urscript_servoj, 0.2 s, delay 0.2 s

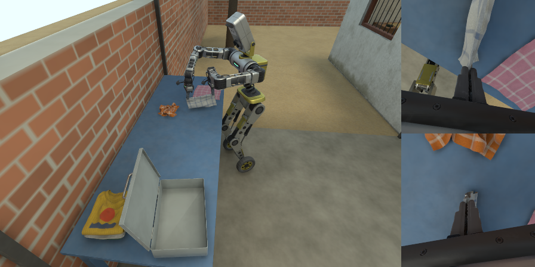R joints 99 16 -111 80 -83 71 63, 512 -56 121, 9 -1 -100, -2 -100 1, 2. L joints 89 6 -98 108 92 -82 101, 286 -51 122, -9 -1 -100, -2 -100 1, 2. Torso joints 398. Base. Camera 879 1426 1013, -23 -73 -65, -95 32 -1
servoj([1.7218, 0.2747, -1.9436, 1.3879, -1.4474, 1.2414, 1.0992]) # right
rq_move(251) # right
servoj([1.5589, 0.1024, -1.7027, 1.8909, 1.6045, -1.4233, 1.7573]) # left
rq_move(250) # left
set_torso([0.398])
set_base([0.000, 0.000, 0.0000])

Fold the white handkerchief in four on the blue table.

servoj([1.6658, 0.1577, -1.9660, 1.2997, -1.4864, 1.2178, 1.1458]) # right
rq_move(255) # right
servoj([1.5202, 0.2209, -1.7694, 1.9682, 1.5434, -1.3448, 1.7183]) # left
rq_move(252) # left
